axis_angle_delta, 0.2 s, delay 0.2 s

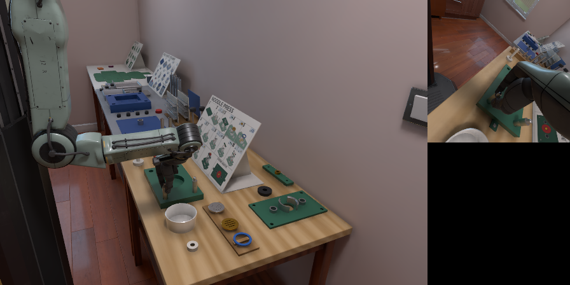R 283 175 831, -2 2 -100, -50 87 3, 4, tips 20 40 148, 21 72 150, 8 54 76, -13 52 67. Base. Camera 391 -726 1397, 6 91 -40, 100 -5 3

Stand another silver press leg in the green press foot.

position: 0.0 0.0 0.3; rotation: 0.00 0.01 -1.00 0.2; gripper: 0.5; thumb: 0.0 -0.1 0.0; index: 0.0 0.1 0.0; middle: 0.0 0.0 0.0; ring: 0.0 0.0 0.0
